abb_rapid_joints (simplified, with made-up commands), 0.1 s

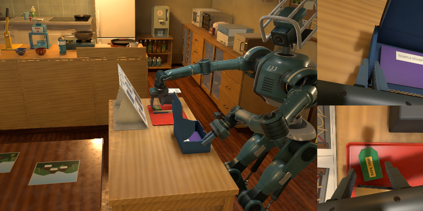R joints 70 39 -73 59 -120 87 95, 592 -388 120, 6 -26 -97, -97 -24 1, 61. L joints 76 41 -109 128 -164 82 103, 445 129 138, 73 0 -68, 1 -100 0, 9. Torso joints 354. Base. Camera 864 1282 847, -15 -90 -40, -99 16 3
T_ROB_R: MoveAbsJ [70.3,39.0,-73.3,58.6,-120.2,87.1,95.2], v10, fine, tool0;
T_ROB_R: g_MoveTo 61.2;
T_ROB_L: MoveAbsJ [76.1,40.8,-108.7,128.3,-163.6,82.1,102.7], v10, fine, tool0;
T_ROB_L: g_MoveTo 9.0;
Set_torso [354.5];
Set_base [0.0,0.0,0.0];

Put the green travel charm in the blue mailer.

T_ROB_R: MoveAbsJ [69.2,38.5,-73.4,57.7,-120.5,85.7,95.3], v80, fine, tool0;
T_ROB_L: MoveAbsJ [76.0,40.7,-108.7,128.2,-163.6,82.3,102.7], v10, fine, tool0;
T_ROB_L: g_MoveTo 6.6;
Set_base [0.0,0.1,0.0];
